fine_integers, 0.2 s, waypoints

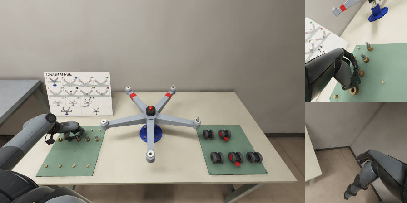R 499 -578 371, 0 -1 -100, 82 -57 0, 96, tips 17 -13 122, 29 106 123, 6 107 125, -18 107 121. L 360 600 33, 0 0 -100, -96 29 0, 0, tips 17 -34 107, 25 -55 109, 6 -44 70, -13 -40 62. Base. Head 23 43. Camera 127 32 716, 67 28 -68, 39 -92 0
49851,-57819,37079,27803,14498,-96,9600,1686,-1271,12194,2906,10597,12349,560,10701,12461,-1797,10680,12108,36021,59966,3317,18759,-25156,30,0,1732,-3363,10720,2462,-5459,10889,560,-4366,7004,-1321,-4023,6172,0,0,0,4000,7506

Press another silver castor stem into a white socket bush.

49846,-57824,37083,27802,14497,-95,9600,1682,-1267,12195,2905,10593,12350,560,10697,12462,-1797,10676,12109,36027,59969,4606,18756,-25155,17,17,1732,-3563,10620,2464,-5165,10738,560,-4366,6704,-1321,-4123,5972,-1,1,5,3997,7506
